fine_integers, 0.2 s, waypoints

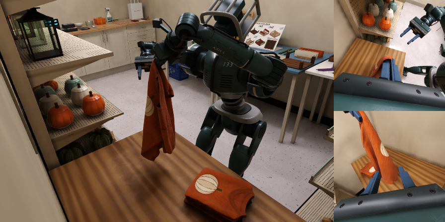R 438 -154 1178, 59 71 -38, 77 -64 -1, 50. L 515 42 1290, 2 -72 -69, -100 -3 0, 3. Base. Camera 997 690 1551, -54 -69 -49, -76 64 -6
43805,-15401,117800,-20650,-9526,-13782,4968,51533,4229,129038,17757,-17270,7618,252,0,0,0

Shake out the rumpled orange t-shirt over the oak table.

43424,-15464,115384,-19553,-9964,-13961,4968,51356,4213,131165,17859,-17373,7491,0,-11,-2,0
